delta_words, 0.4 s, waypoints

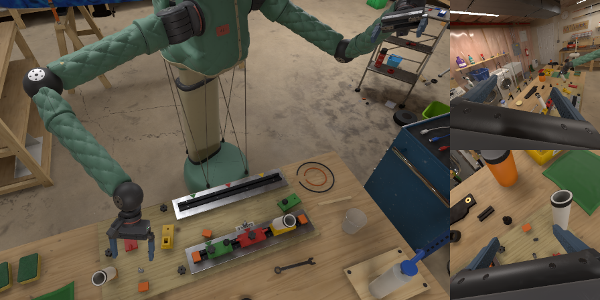R -306 926 337, -3 84 -55, -100 1 8, 110. L 512 442 823, -53 7 -84, -75 42 51, 110. Base. Camera 1124, -1 76 64, 100 1 0

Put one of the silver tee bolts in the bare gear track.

R left 19 down 30 away 6 tipaway 1 cw 2 tipleft 1 L right 0 tipaway 0 B500500500
